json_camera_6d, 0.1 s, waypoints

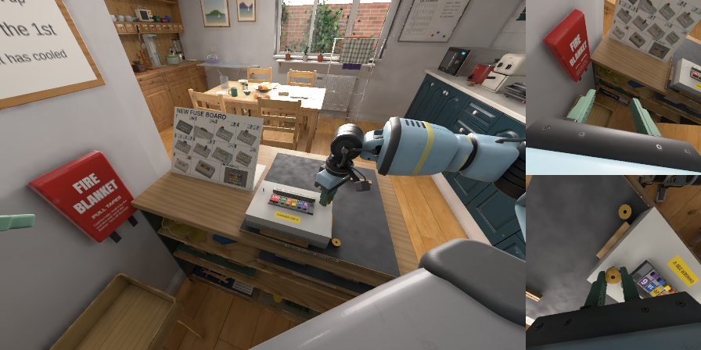R 205 78 564, -1 76 64, -80 38 -46, 25. L -415 71 278, 6 14 99, 100 6 -7, 62. Base. Head -20 40. Camera 533, 0 -77 -64
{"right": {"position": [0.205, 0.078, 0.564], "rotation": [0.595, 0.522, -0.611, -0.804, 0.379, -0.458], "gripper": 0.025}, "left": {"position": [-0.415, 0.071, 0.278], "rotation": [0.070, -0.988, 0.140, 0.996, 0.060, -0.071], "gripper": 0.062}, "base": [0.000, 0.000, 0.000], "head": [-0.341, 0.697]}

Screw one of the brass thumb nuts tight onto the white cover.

{"right": {"position": [0.205, 0.087, 0.570], "rotation": [0.595, 0.520, -0.613, -0.803, 0.380, -0.459], "gripper": 0.000}, "left": {"position": [-0.416, 0.071, 0.278], "rotation": [0.070, -0.988, 0.140, 0.996, 0.060, -0.071], "gripper": 0.062}, "base": [0.000, 0.000, 0.000], "head": [-0.338, 0.697]}
